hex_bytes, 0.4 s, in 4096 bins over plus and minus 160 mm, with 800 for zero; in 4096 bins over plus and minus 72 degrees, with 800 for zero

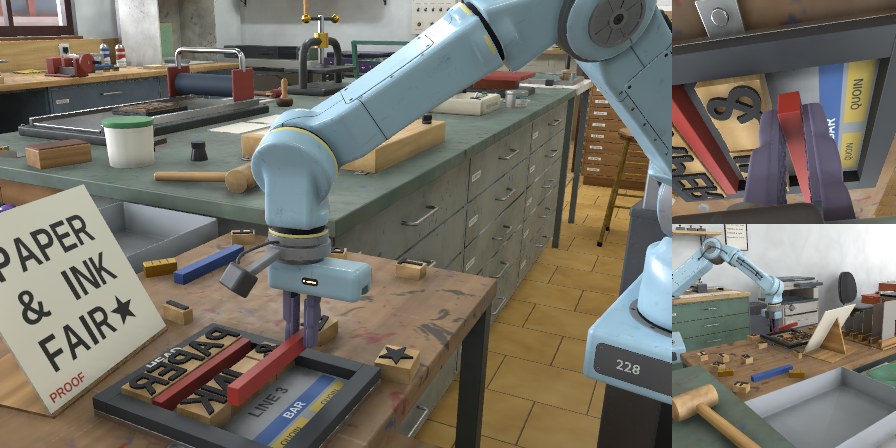R -42 328 645, -3 100 -6, 92 0 -40, 11. Base. Camera 388, 0 30 95, 100 0 0

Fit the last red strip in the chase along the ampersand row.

7E6824828816801863E6D800800800
